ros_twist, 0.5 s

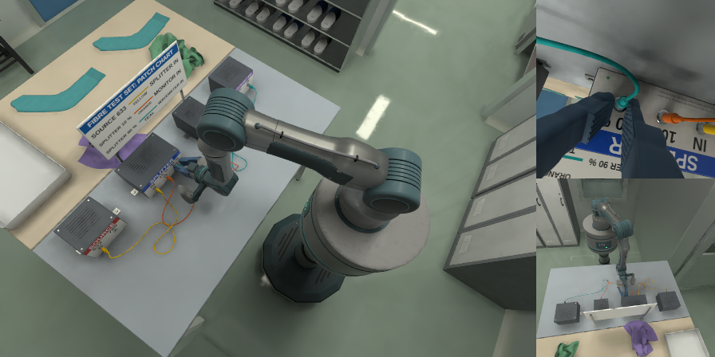R 665 122 50, 87 2 -49, -2 100 0, 15. Base. Camera 202 390 1082, 13 -37 -92, -86 -50 8

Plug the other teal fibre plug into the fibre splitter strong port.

twist: {linear: {x: -0.002, y: 0.000, z: -0.001}, angular: {x: 0.00, y: 0.07, z: 0.00}}
gripper: {position: 0.015}
cmd_vel: {linear: {x: 0.000, y: 0.000}, angular: {z: 0.000}}
